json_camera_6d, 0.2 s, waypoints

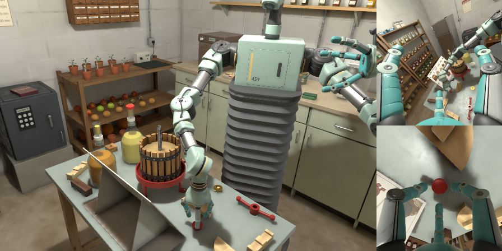R 34 349 1027, -2 90 44, 85 24 -47, 54, tips 0 -35 147, 31 18 147, -30 17 147. L 411 -188 797, -96 -7 26, 26 -50 83, 142, tips 0 82 147, 71 -41 147, -71 -41 147. Base. Camera 806, 2 -90 -43
{"right": {"position": [0.034, 0.349, 1.027], "rotation": [0.527, -0.368, 0.766, 0.850, 0.244, -0.467], "gripper": 0.054, "thumb": [0.000, -0.035, 0.147], "index": [0.031, 0.018, 0.147], "middle": [-0.030, 0.017, 0.147]}, "left": {"position": [0.411, -0.188, 0.797], "rotation": [-0.074, -0.863, -0.499, 0.257, -0.500, 0.827], "gripper": 0.142, "thumb": [0.000, 0.082, 0.147], "index": [0.071, -0.041, 0.147], "middle": [-0.071, -0.041, 0.147]}, "base": [0.000, 0.000, 0.000]}

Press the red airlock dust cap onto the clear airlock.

{"right": {"position": [0.034, 0.374, 1.039], "rotation": [0.526, -0.363, 0.769, 0.850, 0.244, -0.466], "gripper": 0.054, "thumb": [0.000, -0.035, 0.147], "index": [0.031, 0.018, 0.147], "middle": [-0.030, 0.017, 0.146]}, "left": {"position": [0.411, -0.188, 0.796], "rotation": [-0.076, -0.863, -0.500, 0.257, -0.501, 0.826], "gripper": 0.142, "thumb": [0.000, 0.082, 0.147], "index": [0.071, -0.041, 0.147], "middle": [-0.071, -0.041, 0.147]}, "base": [0.000, 0.000, 0.000]}
